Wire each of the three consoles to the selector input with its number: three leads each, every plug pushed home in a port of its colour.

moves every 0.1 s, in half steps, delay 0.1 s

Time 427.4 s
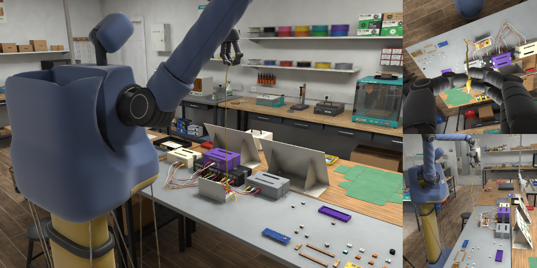C518 R532536625514599507454500589001t500485659i515505660m485512660e536450510

R424496522507492487500e479484510
R418498524507492489500e478484518
R412504529507492491500e479484526
R409508531507492493500e477482534
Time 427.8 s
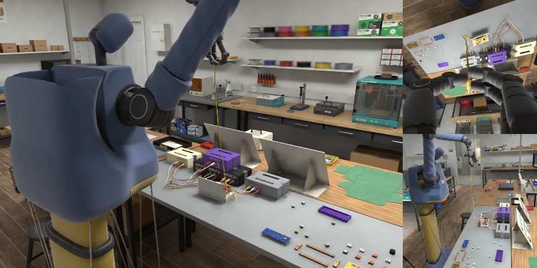C518 R516536630523596513449501586001t500485659i515505660m485512660e529445515

R409516533504494496500t500503499e478486544
R409520537502494498500e479488552
R414526543502492500500m500497499e484492558
R418530544502492502500t500504498i500497499e486496562
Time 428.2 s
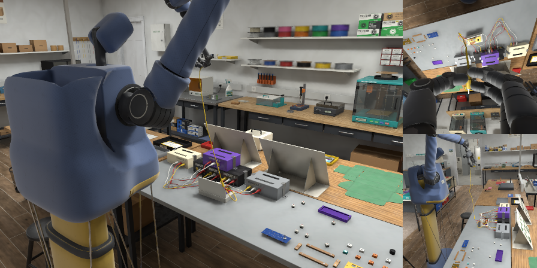C518 R497540638527595517445501583001t500485659i515505660m485512660e522441528

R422536546500492502500e489500567
R426542548500492502500e487502574
R429544551500492502500i500497498m500496498e488504576
R431548551500492502500e488510578
